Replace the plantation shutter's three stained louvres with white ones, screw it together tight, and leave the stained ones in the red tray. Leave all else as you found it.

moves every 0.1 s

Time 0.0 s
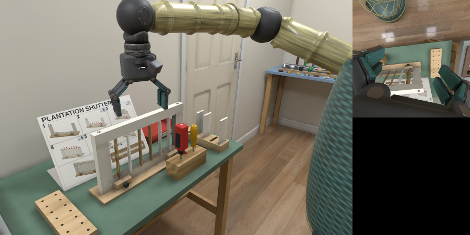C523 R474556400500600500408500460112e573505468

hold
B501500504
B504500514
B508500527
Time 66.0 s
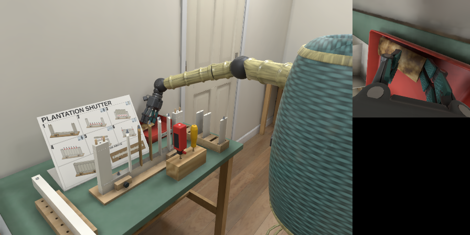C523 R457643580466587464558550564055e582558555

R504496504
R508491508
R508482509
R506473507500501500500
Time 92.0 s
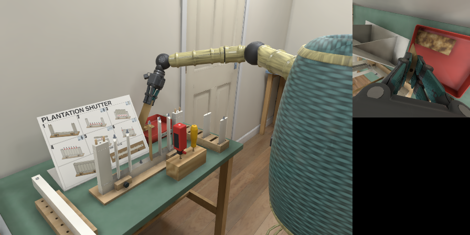C523 R461604561465586464558550564011e599541560

hold
hold
R499511497
R497523496
R496528496
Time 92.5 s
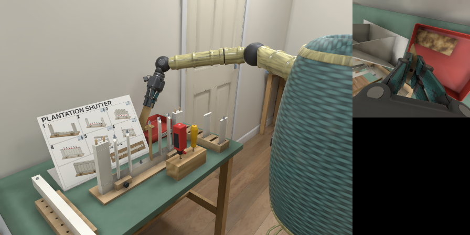C523 R461609560465586464558550564011e598543560

R497526497
R499520497
R501514499500499500515
R505513505
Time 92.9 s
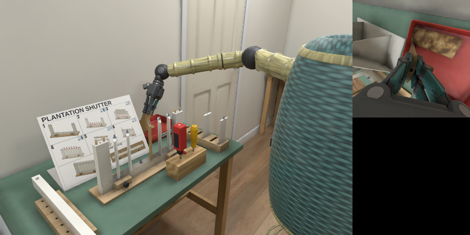C523 R460619559466586463558550564011e596547559

R509516510500500500528
R511518512
R510519511500500501511
R509521509
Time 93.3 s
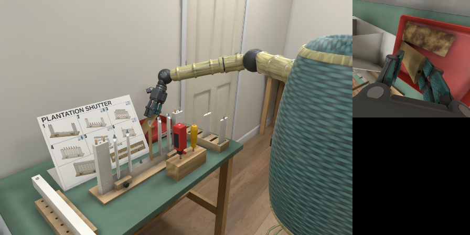C523 R464627564465586463557551564050e599551560

R508523507501500500505
R507523507
R506523506
R505522505
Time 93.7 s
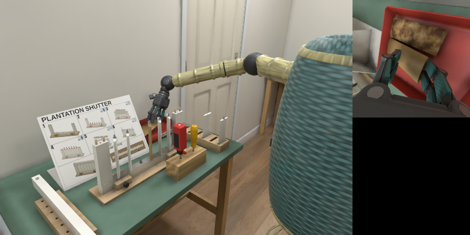C523 R467637567465586463557550564055e600555560

R504518504
R503510502
hold
hold
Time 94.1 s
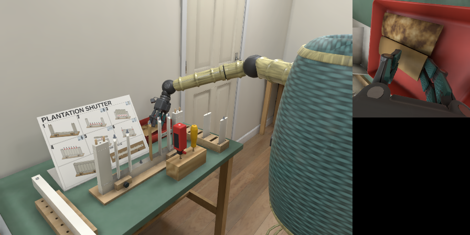C523 R469642569465586463557551564055e600558560

hold
R504496504
R508491509
R508482509
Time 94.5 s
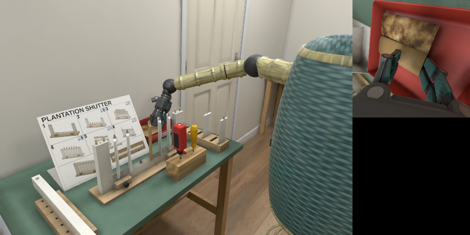C523 R470641571465586464557550565055e601557560

R506473507500501499500
R505464504500505498500
R505458500500509497497
R505457498500512495500
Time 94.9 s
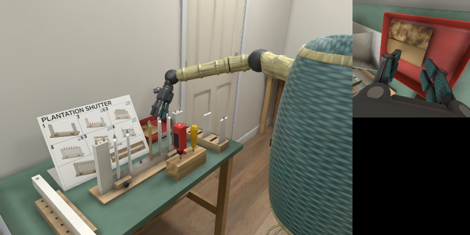C523 R473626573464587466563549560055e607549561

R503458496500515494495e509479501
R502460494500516493500e508479500
R505462494500517493500e509475499
R508465493500517493500e509477499
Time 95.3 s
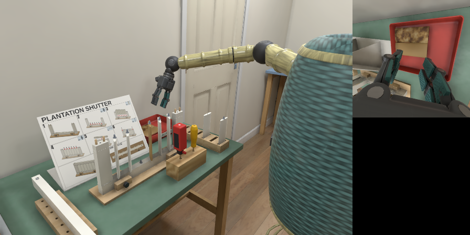C523 R475609571466590475580542542050e611539561

R511470491500516493496e511481499
R515476489500516494500e515481499
R520482487500517494500e518483499
R525487485500517493500e520487499
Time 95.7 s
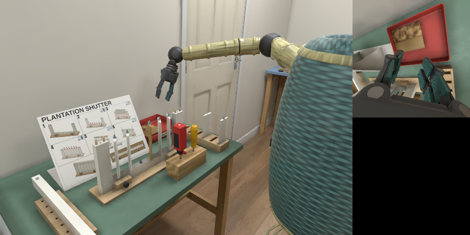C523 R482598566469593483592534520046e618531561

R527493483500516493496
R531499481500516493500
R534502480500516493500
R536503479500517493500
